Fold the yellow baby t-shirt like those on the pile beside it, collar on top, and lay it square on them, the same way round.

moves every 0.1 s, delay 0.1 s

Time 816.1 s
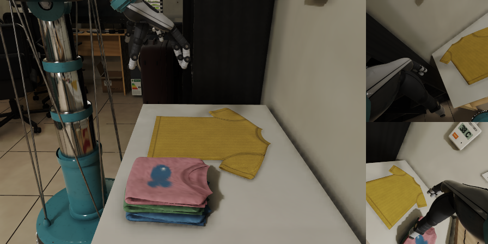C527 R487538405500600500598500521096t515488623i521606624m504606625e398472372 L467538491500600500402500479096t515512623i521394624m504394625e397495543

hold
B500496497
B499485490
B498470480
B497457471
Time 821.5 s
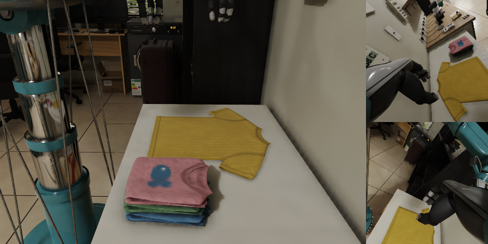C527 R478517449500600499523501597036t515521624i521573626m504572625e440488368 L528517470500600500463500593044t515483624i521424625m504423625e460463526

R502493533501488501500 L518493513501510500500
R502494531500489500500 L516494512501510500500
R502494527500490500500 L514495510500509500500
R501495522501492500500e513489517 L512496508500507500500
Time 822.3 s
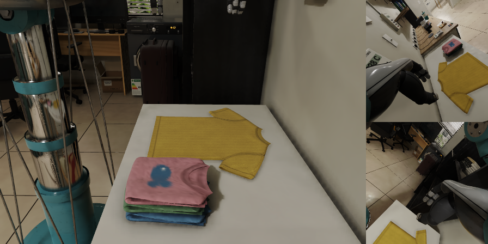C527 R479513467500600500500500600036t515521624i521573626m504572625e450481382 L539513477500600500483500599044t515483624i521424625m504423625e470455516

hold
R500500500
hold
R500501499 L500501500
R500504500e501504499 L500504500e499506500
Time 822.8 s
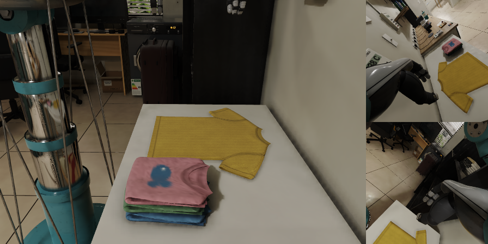C527 R479513467500600500500500600036t515521624i521573626m504572625e450481382 L539513477500600500483499598044t515483624i521424625m504423625e470455516

R500508500e501508499 L500508500e499513500
R500512500e501512499 L500512500e499517499
R500516500e502515499 L500515500e499520499
R500520500e502519499 L500520500e499524499
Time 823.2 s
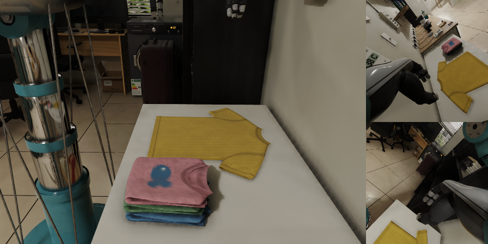C527 R479518467500600500500500600036t515521624i521573626m504572625e451486381 L539518477500600500483500598044t515483624i521424625m504423625e469462515

R500523500e501522499 L500524500e500526499
R500526500e500523499 L500526500e500526498
R500526500e500522499 L500526500e500525498
R500523500e501521499 L500523500e500524499
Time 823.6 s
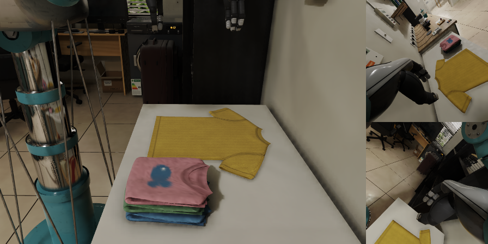C527 R479528467500600500500500600036t515521624i521573626m504572625e451496381 L539528477500600500483500598044t515483624i521424625m504423625e469473514

R500521500e502521499 L500521500e500524501
R500520500e502521499 L500521500e500524502
R500519500e502521499 L500520500e500524502
R500520500e502521499 L500520500e500524502
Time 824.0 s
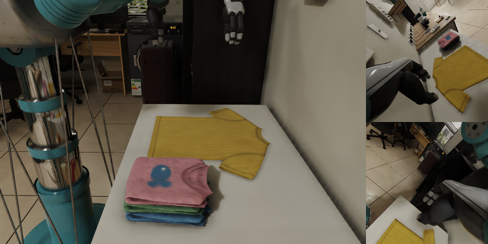C527 R479537467500600500500500600036t515521624i521573626m504572625e452505381 L539538477500600500483499598044t515483624i521424625m504423625e469483515

R500520500e502521500 L500520500e500524502
R500521500e502521500 L500521500e500524501
R500520500e502521500 L500520500e500523501
R500520500e502521499 L500520500e501523502
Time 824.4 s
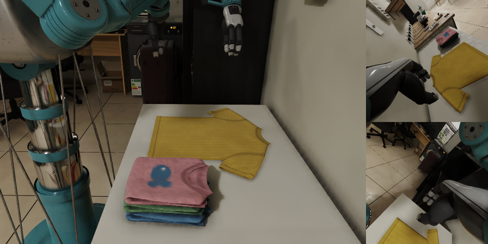C527 R479546467500600500500500600036t515521624i521573626m504572625e453514380 L538547477500600500483499598044t515483624i521424625m504423625e469494516

R500519500e503521500 L500520500e501523502
R500519500e503521500 L500520500e501524502
R500519500e503521500 L500519500e501524502
R500521500e502522499 L500521500e501524502
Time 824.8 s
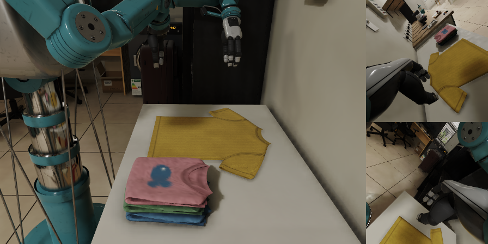C527 R479555467500600500500500600036t515521624i521573626m504572625e454523380 L539555477500600501483499598044t515483624i521424625m504423625e469504517

R500521500e503522499 L500521500e501524502
R500520500e503522499 L500519500e501524503
R501520500e503522500 L500520500e501524503
R500521500e503522500 L500522500e501525502
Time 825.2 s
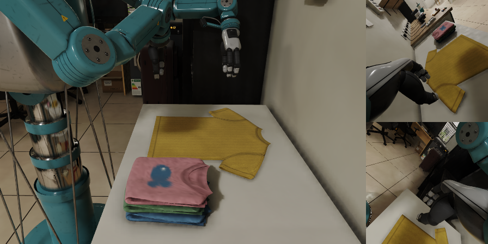C527 R479564467500600500500500600036t515521624i521573626m504572625e455533380 L539564477500600500483499598044t515483624i521424625m504423625e469515518

R500520500e503522499 L500520500e501525502
R500519500e503522499 L500519500e501524503
R500521500500500501500e503522499 L500521500e501524503
R500521500e503522499 L500520500e501525503
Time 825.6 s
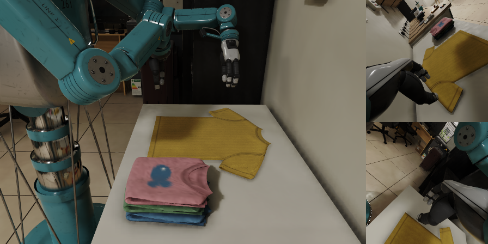C527 R479572467500600500500500600036t515521624i521573626m504572625e456542379 L539573477500600501483499598044t515483624i521424625m504423625e470525519

R500520500e504522499 L500519500e501525503
R500520500e504523499 L500520500e501525503
R500520500e503523499 L500521500e501525503
R500520500e503523499 L500520500e501525503
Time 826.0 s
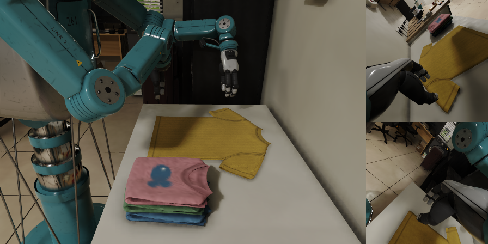C527 R479581467499600500500500600036t515521624i521573626m504572625e458552379 L539582477500600500483499598044t515483624i521424625m504423625e470536520

R500519500e505522499 L500518500e501525503
R500515500500500499500e506522499 L500515500e502524504
R500511500e505517500 L500511500e502519504
R500506500e503509500 L500506500e501511502
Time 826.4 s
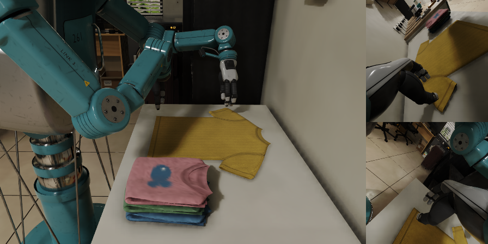C527 R479589467500600500500500600036t515521624i521573626m504572625e460561379 L539589477500600501483499598044t515483624i521424625m504423625e471546522

Re502502499 L500501500
hold
hold
hold
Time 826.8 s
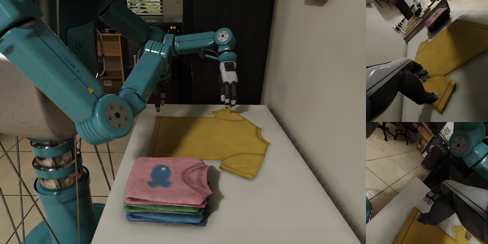C527 R479589467500600500500500600036t515521624i521573626m504572625e460562378 L539589477500600500483500598044t515483624i521424625m504423625e471547522

R500504500 L500504500
R501507500 L500507500
R501509500 L500509500
R501510501 L500510500
